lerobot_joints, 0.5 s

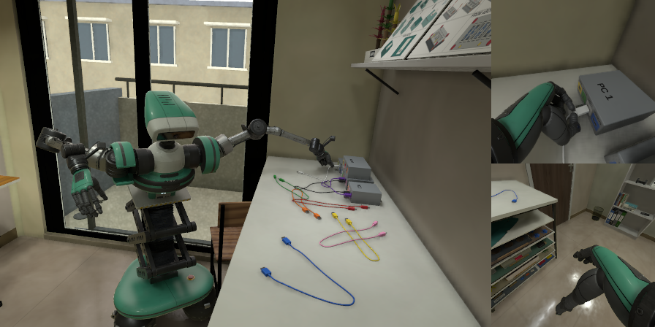R joints 84 130 -47 138 116 -48 45, 416 -337 72, 15 44 -88, 94 -34 -1, 96, tips 15 -12 123, 21 106 124, 4 106 125, -13 107 122, -28 104 102. L joints 15 119 -50 54 -81 43 -55, 294 936 21, 40 48 -78, 78 -62 1, 0, tips 17 -35 106, 19 -56 108, 7 -44 65, -9 -40 59, -21 -40 53. Torso joints 94. Base. Camera 1568 -481 568, -81 51 -29, 52 85 5
{"right_j1.pos": 84.3, "right_j2.pos": 130.0, "right_j3.pos": -46.6, "right_j4.pos": 138.0, "right_j5.pos": 115.5, "right_j6.pos": -48.2, "right_j7.pos": 45.1, "right_grip.pos": 100, "right_thumb_x.pos": 15.0, "right_thumb_y.pos": -12.0, "right_thumb_z.pos": 123.1, "right_index_x.pos": 21.1, "right_index_y.pos": 105.6, "right_index_z.pos": 124.2, "right_middle_x.pos": 4.0, "right_middle_y.pos": 106.3, "right_middle_z.pos": 125.3, "right_ring_x.pos": -12.5, "right_ring_y.pos": 106.7, "right_ring_z.pos": 121.6, "right_little_x.pos": -28.1, "right_little_y.pos": 104.4, "right_little_z.pos": 102.2, "left_j1.pos": 15.0, "left_j2.pos": 119.4, "left_j3.pos": -49.8, "left_j4.pos": 54.1, "left_j5.pos": -81.5, "left_j6.pos": 43.2, "left_j7.pos": -54.6, "left_grip.pos": 0, "left_thumb_x.pos": 17.5, "left_thumb_y.pos": -35.3, "left_thumb_z.pos": 106.0, "left_index_x.pos": 18.6, "left_index_y.pos": -55.9, "left_index_z.pos": 107.8, "left_middle_x.pos": 6.7, "left_middle_y.pos": -44.1, "left_middle_z.pos": 65.4, "left_ring_x.pos": -9.5, "left_ring_y.pos": -40.5, "left_ring_z.pos": 58.6, "left_little_x.pos": -21.0, "left_little_y.pos": -39.8, "left_little_z.pos": 52.7, "t1.pos": 94.0, "forward.pos": 0.0, "left.pos": 0.0, "turn_left.pos": 0.0}

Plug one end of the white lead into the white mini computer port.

{"right_j1.pos": 83.9, "right_j2.pos": 129.8, "right_j3.pos": -46.2, "right_j4.pos": 137.9, "right_j5.pos": 115.3, "right_j6.pos": -48.2, "right_j7.pos": 45.5, "right_grip.pos": 100, "right_thumb_x.pos": 14.9, "right_thumb_y.pos": -12.0, "right_thumb_z.pos": 123.1, "right_index_x.pos": 21.1, "right_index_y.pos": 105.6, "right_index_z.pos": 124.3, "right_middle_x.pos": 3.9, "right_middle_y.pos": 106.3, "right_middle_z.pos": 125.3, "right_ring_x.pos": -12.6, "right_ring_y.pos": 106.7, "right_ring_z.pos": 121.6, "right_little_x.pos": -28.2, "right_little_y.pos": 104.3, "right_little_z.pos": 102.2, "left_j1.pos": 10.7, "left_j2.pos": 117.2, "left_j3.pos": -44.6, "left_j4.pos": 49.6, "left_j5.pos": -81.5, "left_j6.pos": 45.9, "left_j7.pos": -55.2, "left_grip.pos": 0, "left_thumb_x.pos": 18.5, "left_thumb_y.pos": -41.3, "left_thumb_z.pos": 104.0, "left_index_x.pos": 19.7, "left_index_y.pos": -50.2, "left_index_z.pos": 105.1, "left_middle_x.pos": 6.7, "left_middle_y.pos": -45.1, "left_middle_z.pos": 63.4, "left_ring_x.pos": -10.4, "left_ring_y.pos": -42.0, "left_ring_z.pos": 55.7, "left_little_x.pos": -21.1, "left_little_y.pos": -41.0, "left_little_z.pos": 51.2, "t1.pos": 94.0, "forward.pos": 0.0, "left.pos": -0.1, "turn_left.pos": 0.0}
